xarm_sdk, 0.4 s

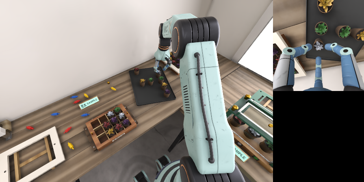R 519 -303 83, 0 1 -100, 67 74 1, 43, tips 0 -30 146, 25 14 146, -25 15 146. Base. Camera 39 171 657, 53 -33 -78, -52 -85 0
arm.set_servo_cartesian([518.9, -302.5, 82.9, 179.7, -0.2, 137.8])
arm.set_gripper_position(255)
arm.move_thumb(0.0, -29.6, 146.3)
arm.move_index(25.3, 14.4, 146.4)
arm.move_middle(-25.2, 14.7, 146.3)
base.move(0.0, 0.0, 0.0)

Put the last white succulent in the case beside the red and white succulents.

arm.set_servo_cartesian([519.3, -302.3, 72.5, 179.7, -0.1, 137.7])
arm.set_gripper_position(280)
arm.move_thumb(0.0, -31.6, 146.3)
arm.move_index(27.3, 15.4, 146.4)
arm.move_middle(-27.2, 15.7, 146.3)
